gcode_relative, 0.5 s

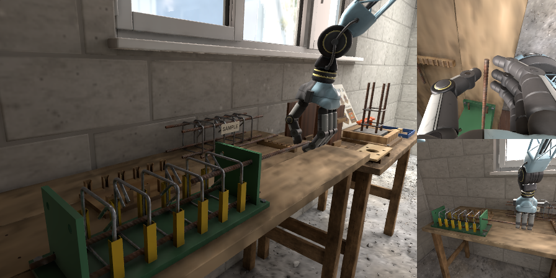R 390 -481 105, 17 -2 -98, -98 13 -17, 20, tips 0 -22 175, 30 20 178, 0 21 178, -30 20 178. Camera 132 344 318, 58 -78 -25, -80 -60 2

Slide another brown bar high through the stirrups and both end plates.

G91 G1 X-1.6 Y-10.8 Z-0.7 A0.0 B0.0 C0.0 S19.7
M100 (middle) 0.0 -1.4 0.1
